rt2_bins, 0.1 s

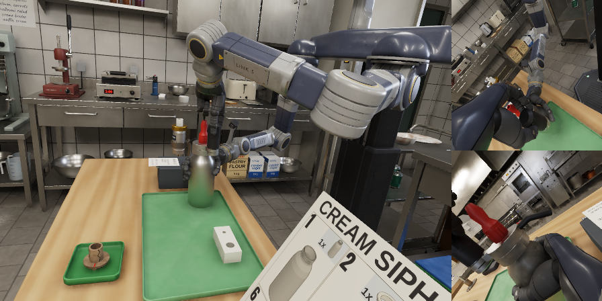R 483 21 957, 28 94 -18, 96 -28 2, 62, tips 16 10 124, 21 92 126, 5 84 125, -13 88 121, -27 96 107. L 464 53 1092, 1 0 -100, 39 92 1, 25, tips 16 -26 124, 24 -66 125, 6 -67 125, -10 -43 56, -22 -42 51. Base. Camera 664 758 1266, -30 -90 -30, -95 29 9

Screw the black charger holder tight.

0 128 128 128 128 128 128 129 128 128 128 128 128 128 128 128 128 128 128 128 128 128 128 128 128 128 129 128 95 227 128 126 127 128 128 128 128 128 128 128 128 128 128 128 128 128 128 128
